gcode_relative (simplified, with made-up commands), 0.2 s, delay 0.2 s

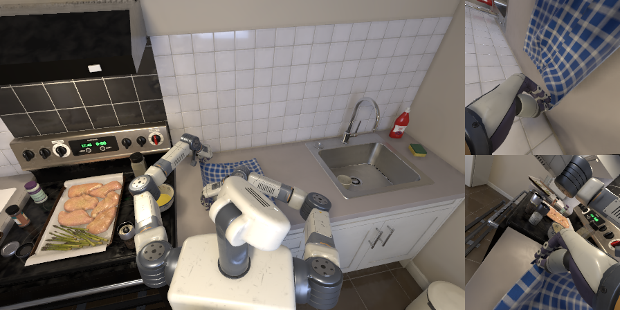R 442 176 1013, -8 25 -97, -20 95 26, 0, tips 14 39 125, 24 50 126, 6 52 126, -10 43 56, -22 42 51. L 768 275 1013, 40 40 -83, -37 89 26, 0, tips 15 -40 125, 25 -52 126, 6 -52 126, -10 -43 56, -22 -42 51. Base. Camera -252 -40 1878, 78 11 -62, 12 -99 -2

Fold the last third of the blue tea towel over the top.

T2 G91 G1 X0.0 Y0.0 Z0.0 A0.0 B0.0 C0.0 S0.2
M100 (base) 16.1 -49.0 0.0
